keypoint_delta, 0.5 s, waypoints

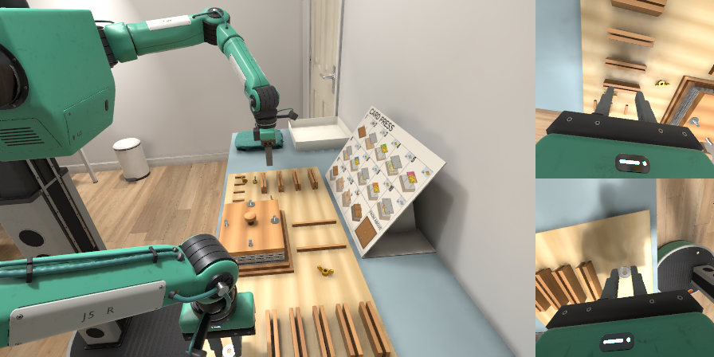R -105 504 269, 0 100 0, -100 0 -5, 23. L -26 437 863, 0 100 0, 5 0 -100, 40. Base. Camera 1360, -4 51 86, 100 7 0

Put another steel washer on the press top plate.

R478425689495500500504500501 L500500500
